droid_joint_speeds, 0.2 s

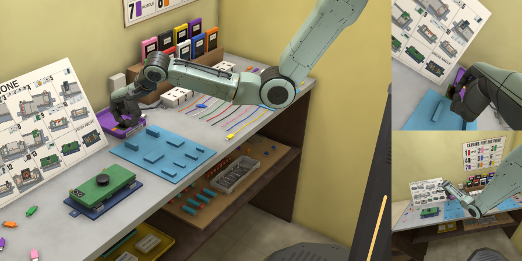R joints -30 21 83 -20 -73 36, 658 274 69, 1 2 -100, 100 -9 0, 0, tips 22 44 128, 25 66 130, 8 54 76, -13 52 67. Torso joints 682. Camera -282 1248 874, 48 -70 -52, -82 -57 1

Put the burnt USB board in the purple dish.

[0.42, 0.31, -0.50, 0.29, 0.35, -0.45, 1.00, 0.000, 0.000, 0.000, 0.000, 0.000, 0.000, 0.000, 0.000, 0.000, 0.000, 0.000, 0.000, 0.000]
